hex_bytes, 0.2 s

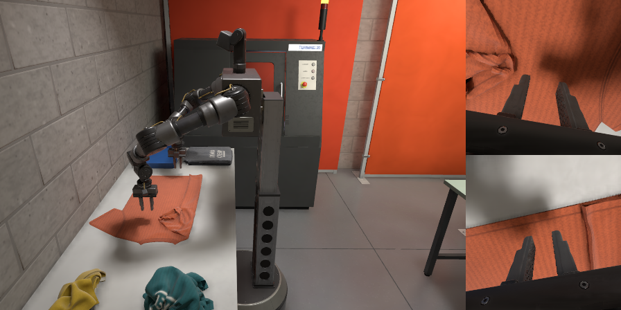R -345 852 1829, -1 100 0, 100 1 0, 24. L -420 853 1337, 0 100 0, -100 0 -3, 36. Base. Camera 934, 0 39 92, 100 -1 0

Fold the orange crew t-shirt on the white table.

800800800800800800C777AA6E28097FE7FE718ABA800800800
